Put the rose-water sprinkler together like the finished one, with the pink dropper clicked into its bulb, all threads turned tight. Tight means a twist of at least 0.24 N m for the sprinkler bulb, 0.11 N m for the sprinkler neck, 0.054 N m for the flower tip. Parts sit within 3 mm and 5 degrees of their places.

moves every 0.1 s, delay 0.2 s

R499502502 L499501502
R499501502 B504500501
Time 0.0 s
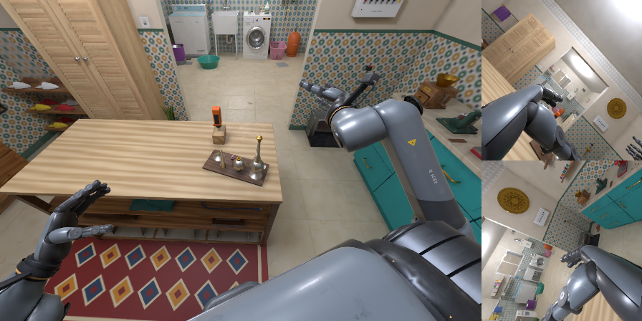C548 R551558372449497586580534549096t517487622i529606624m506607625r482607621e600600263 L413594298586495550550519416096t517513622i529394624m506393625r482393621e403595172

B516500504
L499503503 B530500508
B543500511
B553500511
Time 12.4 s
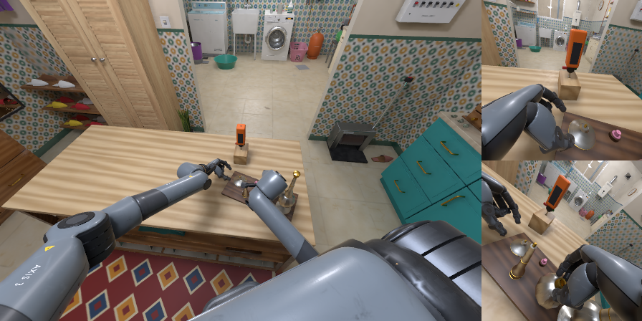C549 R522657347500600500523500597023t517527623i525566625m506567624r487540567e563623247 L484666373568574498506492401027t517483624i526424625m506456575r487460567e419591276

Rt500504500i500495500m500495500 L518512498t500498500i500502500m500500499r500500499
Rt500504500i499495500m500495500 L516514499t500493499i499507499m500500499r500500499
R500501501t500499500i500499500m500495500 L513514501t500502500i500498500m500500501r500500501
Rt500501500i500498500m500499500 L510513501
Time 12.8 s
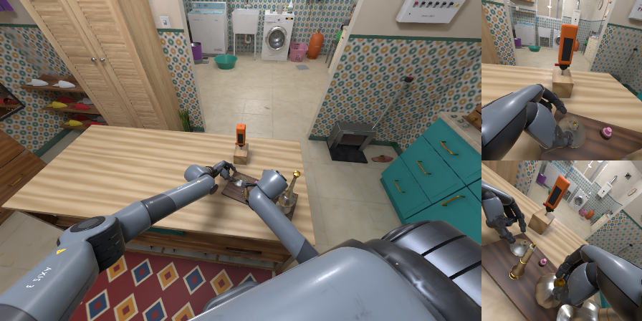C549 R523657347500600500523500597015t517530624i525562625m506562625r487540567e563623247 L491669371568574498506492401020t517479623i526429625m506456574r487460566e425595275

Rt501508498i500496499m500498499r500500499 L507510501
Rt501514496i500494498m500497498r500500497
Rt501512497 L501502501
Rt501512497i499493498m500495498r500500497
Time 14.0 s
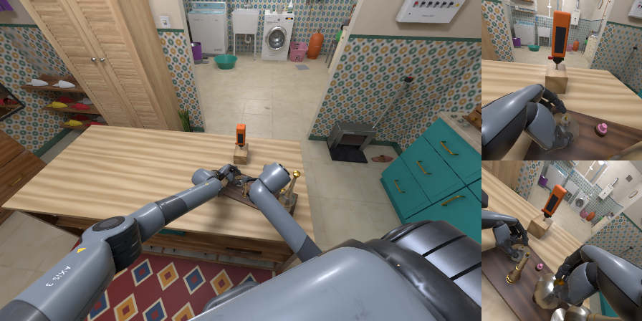C549 R523647351500600500516500599011t517532623i525560624m506559624r487541559e565623254 L495674371568574498506492401022t517480623i526427625m506456575r487460567e431595276

R495489533500467501500m500493497r500501499
R491493519501466501500
R490495509501466501500
R490496506501465501500
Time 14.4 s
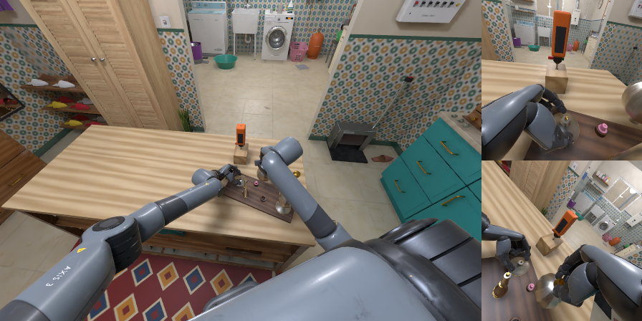C549 R522640365500600499471501596010t517533623i525560625m506560625r487542557e572619269 L495674371568574498506492401022t517480623i526427625m506456575r487460567e431595275

R490498505500465501500
R489498506500465501500
R488499506500466501500
R487499505500466501500
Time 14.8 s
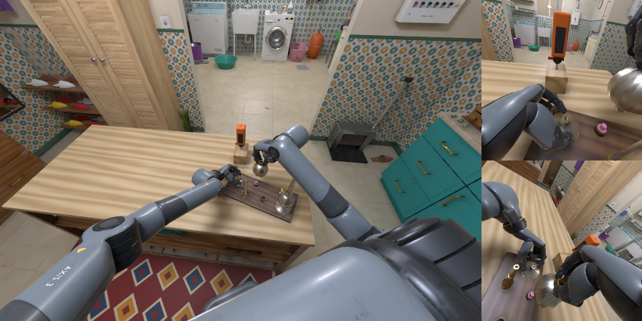C549 R517638369500600500426500567010t517533623i525560625m506560625r486542557e579612281 L495674371568574498506492401022t517480623i526427625m506456575r487460567e431595276

R485498504500465501500
R485498503500465501500
R485498504500465500500
R484498504500465500500
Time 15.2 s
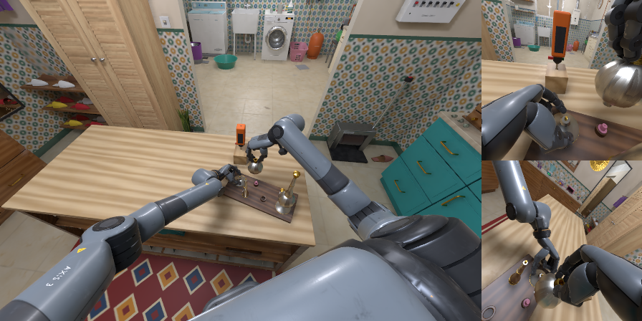C549 R511637371500600500402500521010t517533623i525560625m506560625r486542557e578605295 L495674371568574498506492401022t517480623i526427625m506456575r487460567e431595275

R484498504500466500500
R484498504500466501500
R484498504500465501500
R484498504500465500500
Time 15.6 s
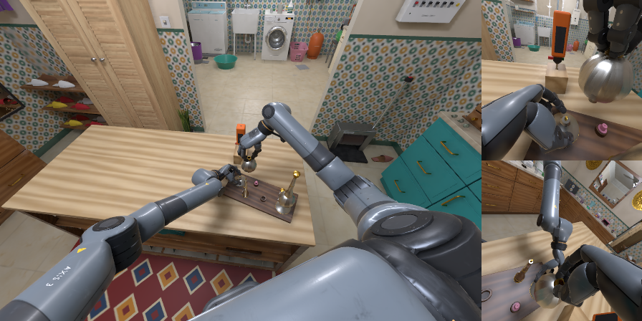C549 R505636373500600500405500468010t517533623i525560625m506560625r486542557e568598309 L495674371568574498506492401022t517480623i526427625m506456575r487460567e431595275

R485498503500468500500
R487498503501472500500
R493499502501483500500
R498499500
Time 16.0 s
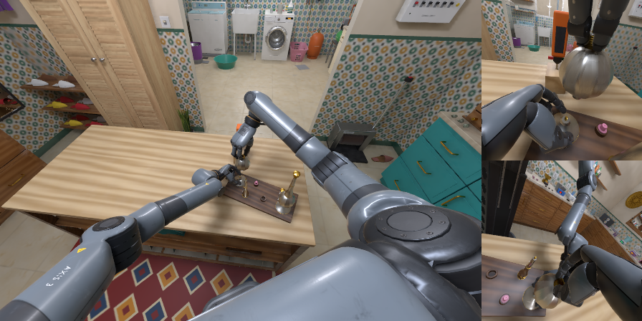C549 R498635374499600499433499426010t517533623i525560625m506560625r486542557e553589320 L495674371568574498506492401022t517480623i526427625m506456575r487460567e431595275

hold
hold
hold
hold
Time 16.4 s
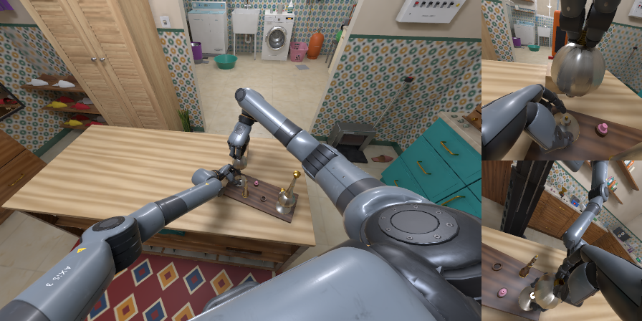C549 R497634375500600500440500420010t517533623i525560625m506560625r486542557e551588321 L495674371568574498506492401022t517480623i526427625m506456575r487460567e431595276

hold
R500501500
R500501500
hold
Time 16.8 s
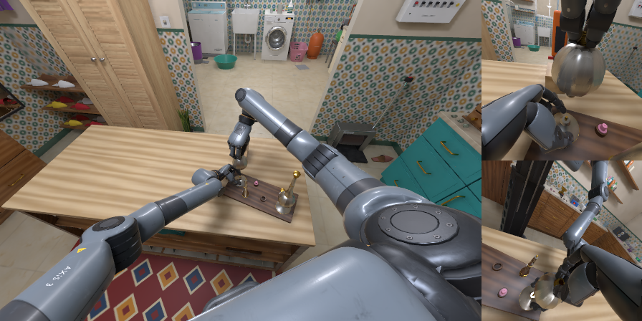C549 R497634375500600500440500420010t517533623i525560625m506560625r486542557e552588321 L495674371568574498506492401022t517480623i526427625m506456575r487460567e431595275

hold
hold
L500504501
L500507501
L500508501
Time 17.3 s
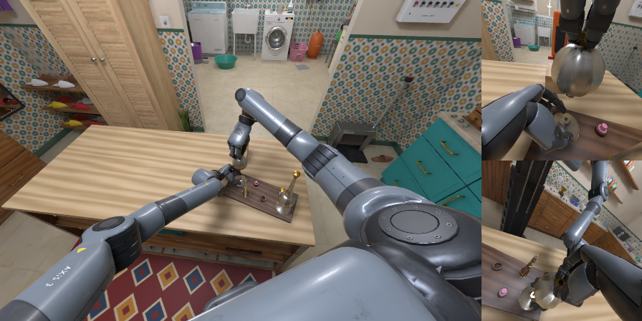C549 R497634375500600500440500420010t517533623i525560625m506560625r486542557e551588321 L495674371568574498506492401022t517480623i526427625m506456575r487460567e431595276

L500509501
R500501500 L500508501
L500509500
L499511499
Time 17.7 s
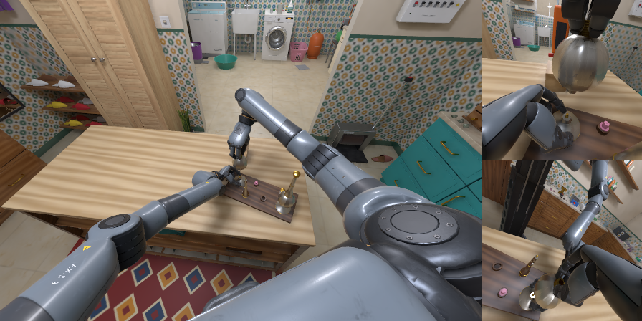C549 R497634375500600500440500420010t517533623i525560625m506560625r486542557e551588321 L495676371568573498506492401022t517480623i526427625m506456575r487460567e434595277

L499512499t500497500i500503500
L499513499t499492499i499507499m500500498r500500498
L499514499m500500497r500500497
L499515499
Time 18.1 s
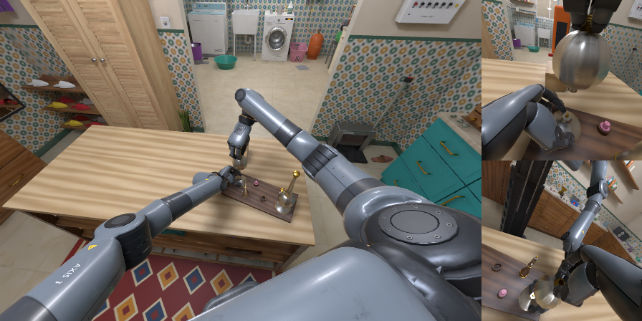C549 R497634375500600500440500420010t517533623i525560625m506560625r486542557e551588322 L495677373568573499506493400025t519482623i526425625m506456575r487460567e437595278

Lm500500497r500500497
Rt502514495m500492496r500501500
Lm500500498
hold
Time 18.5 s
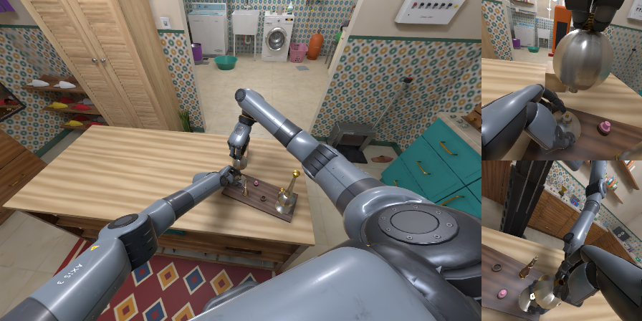C549 R497634375500600501440500420010t517533623i525560625m506560625r486542557e551588322 L495677373569573499506494400025t519482624i526425625m506456571r487459563e439595278

hold
R500514502 L499515498
R500525501
R500527500
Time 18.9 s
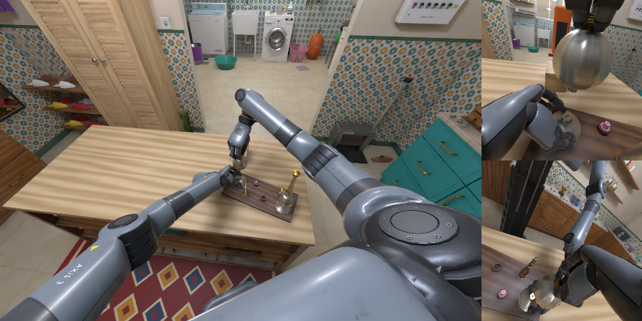C549 R497636375500600501440500420010t517533623i525560625m506559624r486543556e551589322 L495677373569573499506494400025t519482624i526425625m506456570r487459562e439595278

R500522501
R500518501
R500513502
R500508503
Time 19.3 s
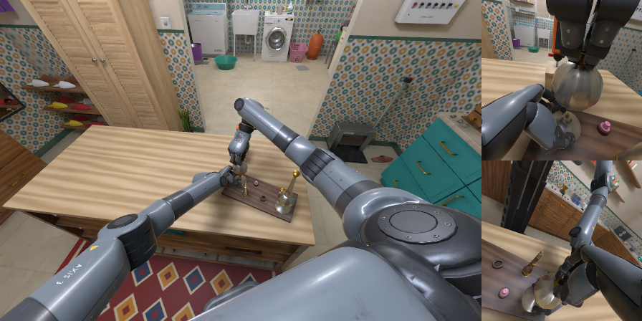C549 R497644374500600500440500420010t517533623i525560625m506559624r486543556e550591320 L495677373569573499506494400025t519482623i526425625m506456570r487459562e439595278

R500504503
hold
hold
hold
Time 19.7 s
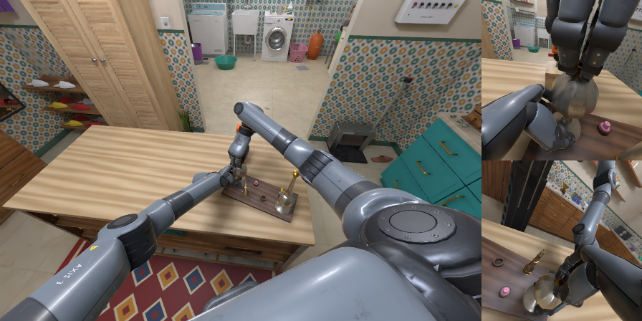C549 R497646374500600500440500420010t517533623i525560625m506559624r486543556e550591320 L495677373569573499506494400025t519482623i526425625m506456570r487459562e438595278

hold
R500503504
R501504506
hold
R500504504
hold
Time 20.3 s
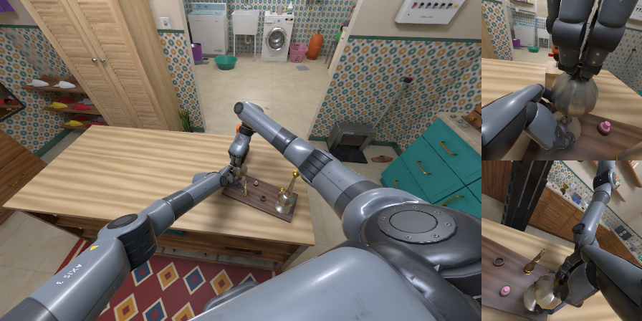C549 R497646375500600500440500420010t517533623i525560625m506559624r486543556e549591320 L495677373569573499506494400025t519482624i526425625m506456570r487459562e438595278

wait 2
R500504503
R500505503
R500506503
R500506503
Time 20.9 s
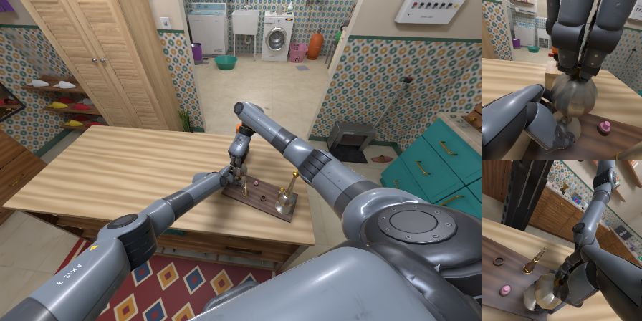C549 R497647375500600500440500420010t517533623i525560625m506559624r486543556e549591320 L495677373569573499506494400025t519482623i526425625m506456570r487459562e438595278

R500506503
R500507503
R500503503
hold
hold
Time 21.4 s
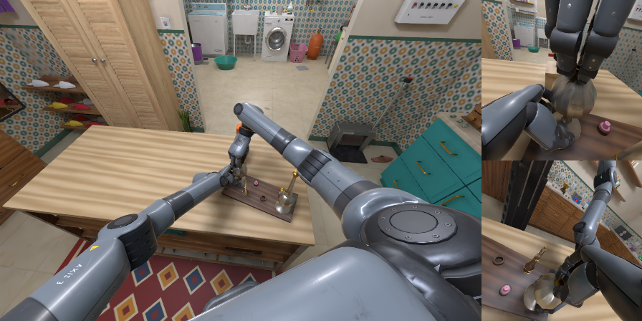C549 R497647375500600501440500420010t517533623i525560625m506559624r486543556e549591320 L495677373569573500506494400025t519482623i526425625m506456570r487459562e439595278

hold
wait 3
R500504504499495500500t500514496
R500505504500488500500
R500505503500484500500
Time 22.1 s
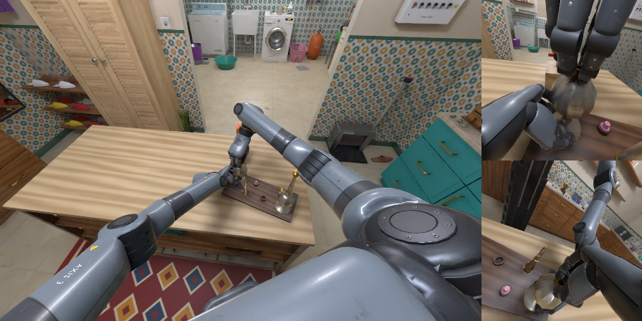C549 R497647375500600500441500419010t517533623i525560625m506559624r486543556e548590321 L495677373569573499506494400025t519482623i526425625m506456570r487459562e438595278

R500505503500483499500
R500505503499492499500
R501505503499506500500
R501504504500515500500
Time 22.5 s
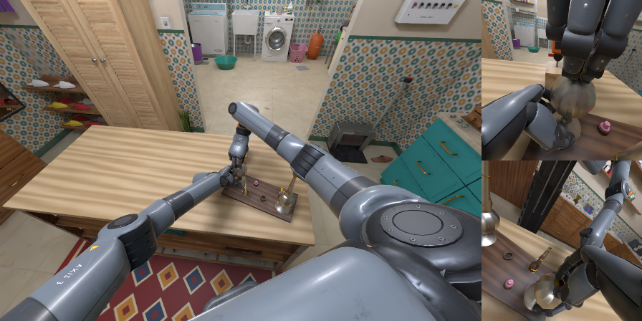C549 R497647375500600500460500408010t516532623i525559624m506559624r486543556e542587323 L495677373569573500506494400025t519482623i526425625m506456570r487459562e439595278

R502504504500517500500
R501505503499513500500
R500505503499506500500
hold
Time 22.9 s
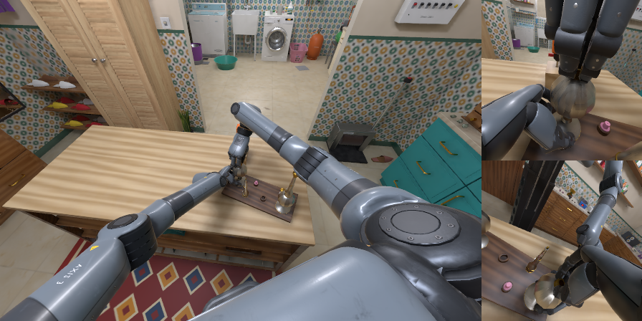C549 R497647375500600500441500419010t516532623i525559624m506559624r486543556e548591321 L495677373569573500506494400025t519482623i526425625m506456570r487459562e438595278

hold
Rt502515496
R501503503
R501501501
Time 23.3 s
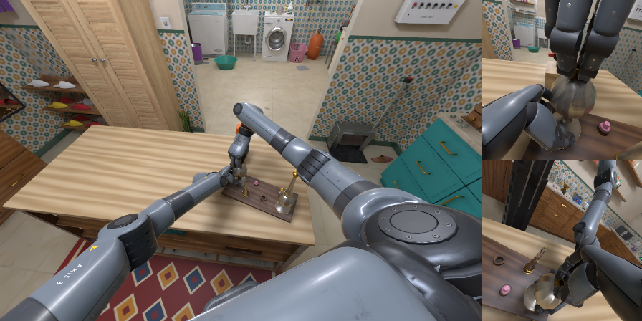C549 R497647375500600500441500420010t516532623i525559624m506559624r486543556e548591321 L495677373569573500506494400025t519482623i526425625m506456570r487459562e439595278

hold
R500503502
R500505503
R500506503
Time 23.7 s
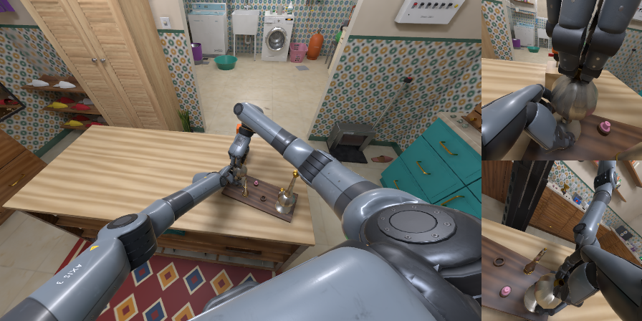C549 R497647374500600500440500420010t516532623i525559624m506559624r486543556e549592320 L495677373569573499506494400025t519482623i526425625m506456570r487459562e438595278

R500506503
R500506503
R500506504
R500506504
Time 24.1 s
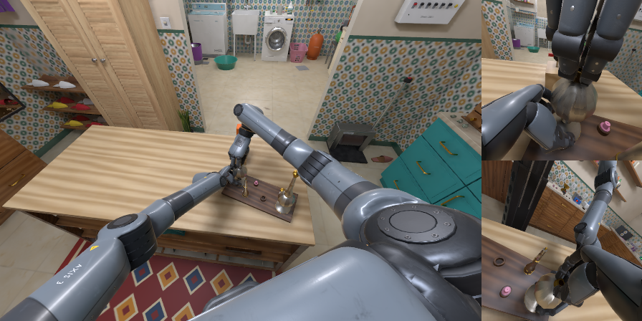C549 R497648374500600500440500420010t516532623i525559624m506559624r486543556e549592320 L495677373569573499506494400025t519482623i526425625m506456570r487459562e439595278

R500506503
R500507503
R500509503t503515495
R500503504
hold
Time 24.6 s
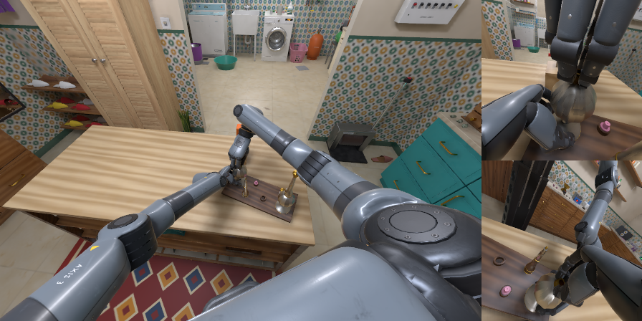C549 R497649374500600501441500420010t516532623i525559624m506559624r486543556e548592320 L495677373569573500506494400025t519482623i526425625m506456570r487459562e439595278

hold
hold
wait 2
R500504503500508500500
R500504503499517500500
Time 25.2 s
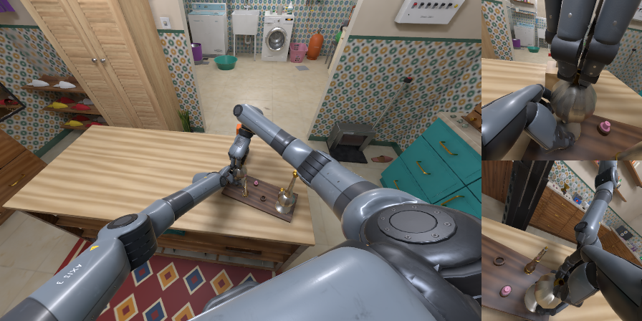C549 R497649374500600500441500420010t517532623i525559624m506559624r486543556e548592320 L495677373569573500506494400025t519482623i526425625m506456570r487459562e438595278

R500504503499531500500
R500504503499545500500
R501504503500551500500
R501504504500553500500
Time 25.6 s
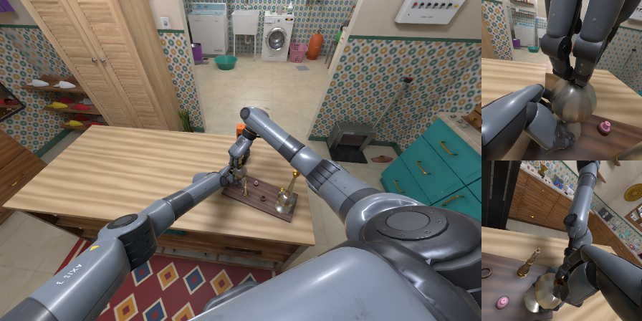C549 R497649374500600500411500454010t517532623i525559624m506559624r486543557e559599312 L495677373569573500506494400025t519482623i526425625m506456570r487459562e438595278

R500504504499553500500
R500504504499552500500e510525461
R500505504500552500500e499525461
R500505504500552499500e488524464
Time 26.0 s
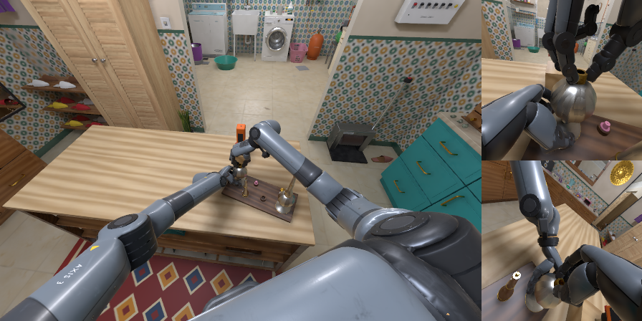C549 R496649374500600499405500531010t517533623i525560625m506559624r486543557e568610296 L495677373569573500506494400025t519482623i526425625m506456570r487459562e439595278

R501505505500552499500e476523468
R500504505500552499500
R500504504500553499500
R501504504499552499500e468506495 L499516499
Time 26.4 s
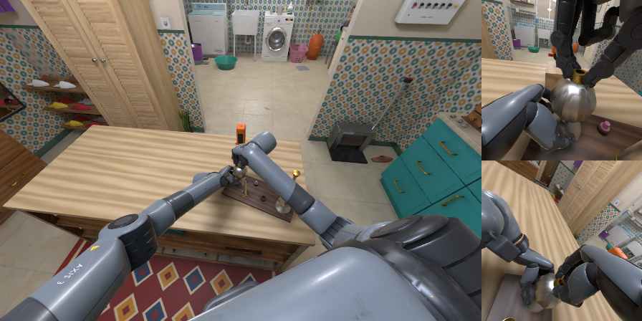C549 R496648374499600500455500589010t517532623i525559624m506559624r486543557e558620282 L495677373569573500506494400025t519482623i526425625m506456570r487459562e439595278

R500504504499552498500e478497512
R500503505499548498500e482492523
R501503505500530499500e489494517
R501503504500511499500e496497508
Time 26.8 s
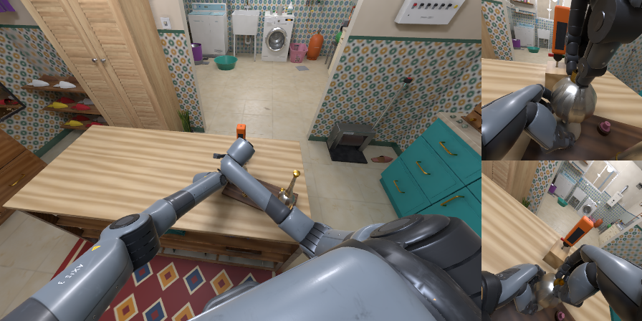C549 R496648374499600500530500595010t517532623i525559624m506559624r486543557e547621285 L495677373569572500506494400025t519482624i526425625m506456570r487459562e440595278

hold
L499515498
Rt501516495m500494498
hold
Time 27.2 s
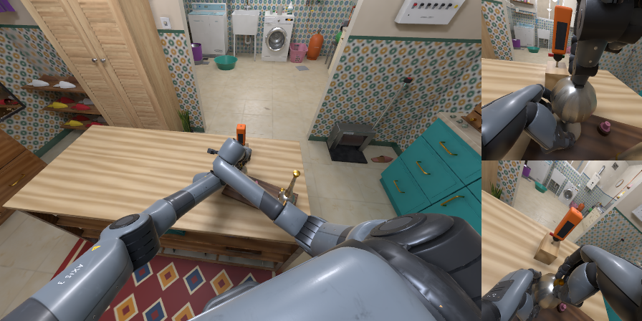C549 R496648374500600501539499592010t517532623i525559624m506559624r486543557e546620286 L495677373569573500506494400025t519482624i526425625m506456570r487459562e440595278

Rt501512496i500495498m500495498
R500503503499496500500t501504499i500498499m500498499
R500503503499489500500t500499500i500501500m500500499
R500503503500473501500t500499500i500501500m500501500
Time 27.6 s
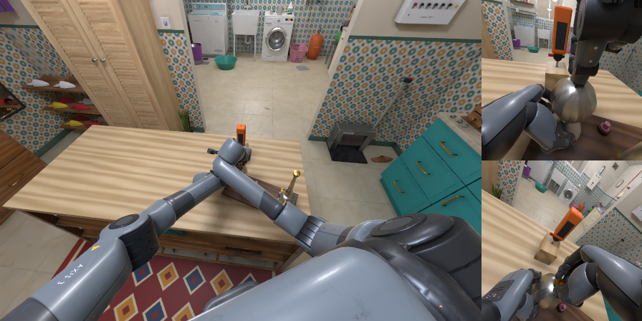C549 R496648374500600500537499593011t516532623i525559624m506559624r486543557e547620286 L496677373569572500506494400025t519482624i526425625m506456570r487459562e440595278

R500503503500457501500t500498500i500502500m500502500
R501504502500450501500t500498500i500502500m500503500
R501504502500449501500t500498500i500503500e546484511
R501503503500448501500t500498500e543477519
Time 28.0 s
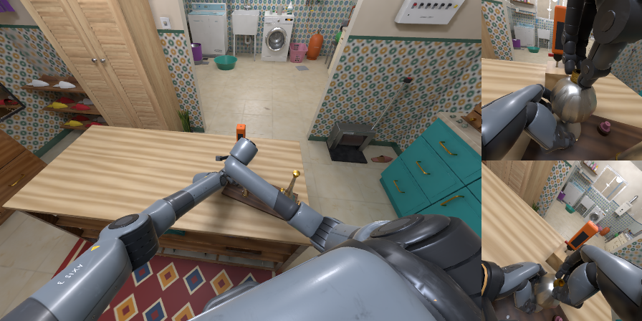C549 R496649374501600500482500598017t517529624i525562625m506561624r486543557e561618286 L495677373569573500506494400025t519482624i526425625m506456570r487459562e439595278

R501503503499449501500t500499500m500502500
R501502503499449501500t500501500i500502500r500498504
R501503503499448501500t500501500m500502500r500499505
R501503504499448501500r500499505e498474533
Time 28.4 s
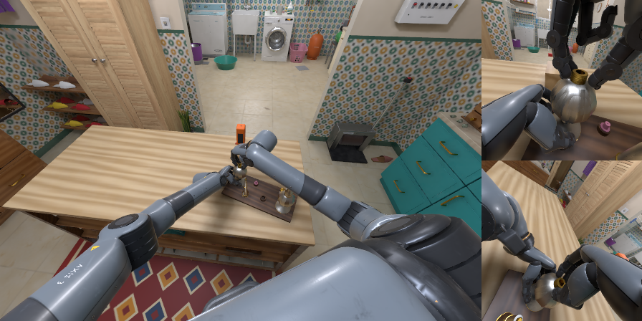C549 R496649373501600501418501557020t517528624i525564625m506564624r486543557e576607296 L495677373569573500506494400025t519482624i526425625m506456570r487459562e439595278

R501502504499449502500r500499505e484479533
R500502504499449502500r500499505e474480534
R499502504499448501500r500499504e464480534
R499503504499448500500
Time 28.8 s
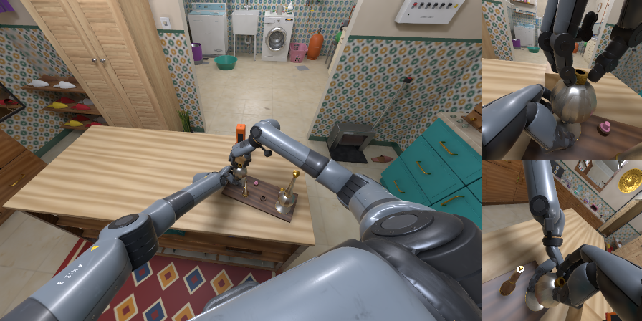C549 R497649374500600501401500483020t517528624i525565625m506565624r487541564e571597310 L495677373569573500506494400025t519482624i526425625m506456570r487459562e439595278

R499503504499448500500
R499503503499448500500
R499503503499452499500
R500502503499471499500
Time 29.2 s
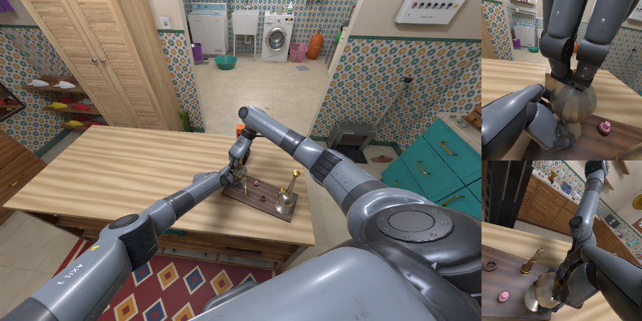C549 R497649374499600501443500418021t517528624i525565625m506565624r487540566e551588322 L495677373569573500506494400025t519482624i526425625m506456570r487459562e439595278

R500502503499489499500
hold
hold
hold
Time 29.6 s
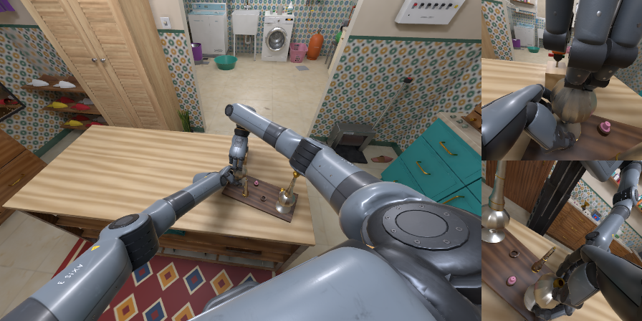C549 R497649374500600500467500406021t517528624i525565625m506565624r487540566e542584325 L495677373569573500506494400025t519482624i526425625m506456570r487459562e439595278

hold
R499504504
hold
hold
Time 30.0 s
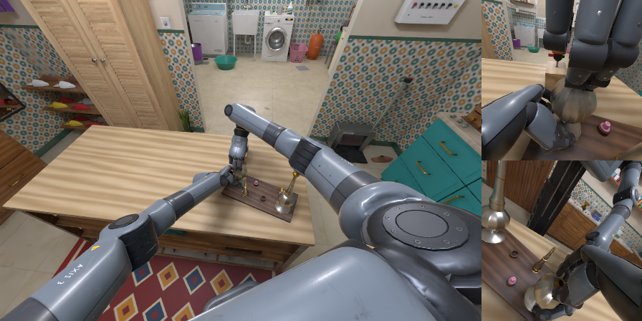C549 R497649374500600500467500406021t517528624i525565625m506565624r487540566e542584325 L495677373569573500506494400025t519482624i526425625m506456570r487459562e439595278

R500504503
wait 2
R500504503500501500500t500505500i500495500m500496500
R500504503500502500500
R501503504499503500500t500502500m500496500
R501503504499505500500t500503499i500499500m500501500
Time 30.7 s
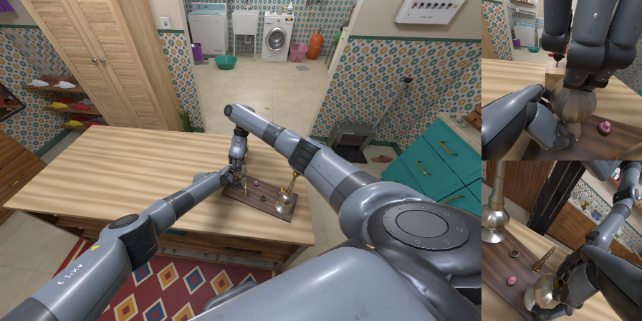C549 R497649374500600501466501406017t517530624i525563625m506563624r487540566e542584324 L495677373569573500506494400025t519482624i526425625m506456570r487459562e439595278

R500503503500511500500t501512496i500496498m500497498r500500498
R500503503500519500500t502519494i499492497m500494497r500500497
R500504502499532501500t502512497i500495498m500496499
R500503502499543501500t503515495i499493497m500496498r500500497e547518482
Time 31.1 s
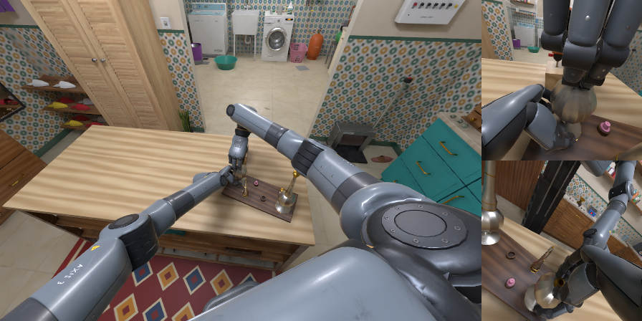C549 R497649374501600501453501412013t516532623i525562624m506561623r487541565e548587323 L496677373569572500506494400025t519483624i526426624m506456570r487459562e439595278

R500503502499548500500t504518494i499492497m500495498r500500497
R500503502499549500500t505519493i499490497m500494497
R499503502500549501500t505522492i499489497m500492497r500500497
R499503502500549500500t506523491i499488496m500492496
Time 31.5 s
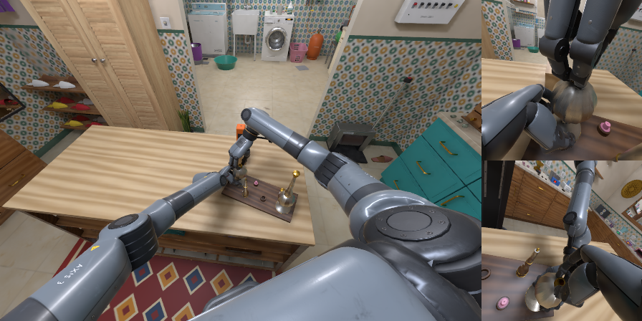C549 R497649374501600500409501458011t515533623i525561624m506560623r487541561e567595313 L495677373569573500506494400025t519483624i526426624m506456570r487459562e439595278

R499503503500549500500r500501497
R499503503500549500500t505521492i499489496m500492497
R499503503500549500500t505520493m500493497r500501498e502524469
R498503503500549500500
